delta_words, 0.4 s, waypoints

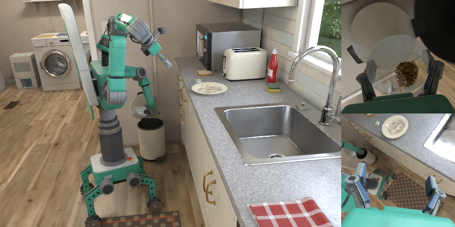R -52 325 1327, 41 73 54, 50 32 -80, 116. L -270 1045 2355, -40 34 85, 2 93 -36, 97. Base. Camera 1525, -2 42 91, 100 4 0

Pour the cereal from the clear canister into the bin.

L right 11 down 21 away 1 tipnear 5 cw 5 tipleft 15 close 10
